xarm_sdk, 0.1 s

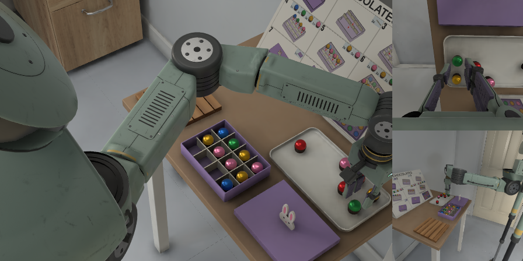R 756 -123 58, 0 0 -100, -1 100 0, 30. Base. Camera 99 -472 1054, 36 53 -76, 82 -57 0
arm.set_servo_cartesian([756.3, -122.9, 57.9, -180.0, 0.0, -179.5])
arm.set_gripper_position(216)
base.move(0.0, 0.0, 0.0)

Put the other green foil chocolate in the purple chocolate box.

arm.set_servo_cartesian([756.3, -122.9, 55.2, -180.0, 0.0, -179.5])
base.move(-0.2, 0.1, 0.0)
